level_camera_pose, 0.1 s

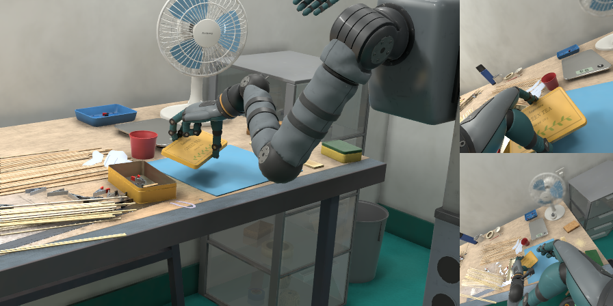R 187 156 1707, -66 55 -52, -32 42 85, 96, tips 15 -12 123, 21 106 124, 4 106 125, -13 107 122, -28 104 102. L -48 501 1665, -17 95 25, 90 25 -36, 86, tips 15 5 125, 24 -96 127, 7 -96 125, -10 -43 56, -22 -42 51. Camera 584, 2 30 95, 100 -6 0
R547539677434555448468542585096t500500500i500500500m500500500r500500500l500500500 L488625666483595525590525464086t500500500i500500500m500500500r500500500l500500500

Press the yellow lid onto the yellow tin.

L484623663476592530593531478071t503456499i498514502m500521498
